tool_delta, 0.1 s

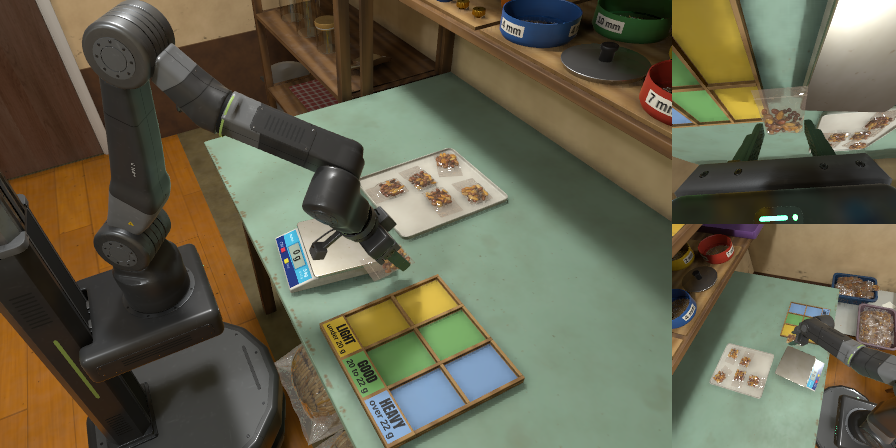R 75 692 654, 49 84 24, -44 0 90, 57. Base. Camera 781, -3 68 73, 100 5 0

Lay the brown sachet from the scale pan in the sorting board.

R483455518501498501497 B500500500
